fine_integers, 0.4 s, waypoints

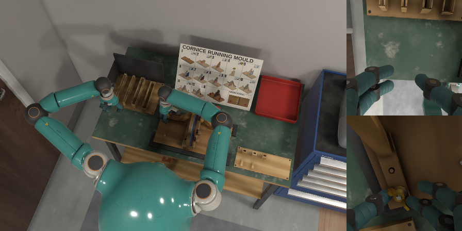R 490 59 59, 0 0 -100, -97 24 0, 26, tips 0 -25 146, 12 26 146, -12 9 147. L 397 303 176, 0 0 -100, 1 -100 0, 28, tips 0 23 146, 12 -22 147, -12 -22 147. Base. Camera -265 -246 1718, 41 15 -90, 28 -96 -3
48973,5885,5852,19383,-24709,0,2598,0,-2550,14577,1151,2583,14644,-1152,932,14726,39660,30342,17645,31373,181,-62,2797,0,2335,14583,1151,-2190,14671,-1152,-2153,14654,0,0,0

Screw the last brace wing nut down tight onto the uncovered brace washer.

48978,6604,5776,9483,-29945,29,1107,0,-1837,14395,1152,2631,14624,-1151,275,14327,39644,30336,17659,31371,183,-53,2803,0,2333,14588,1152,-2160,14663,-1152,-2118,14647,-4,-5,-1
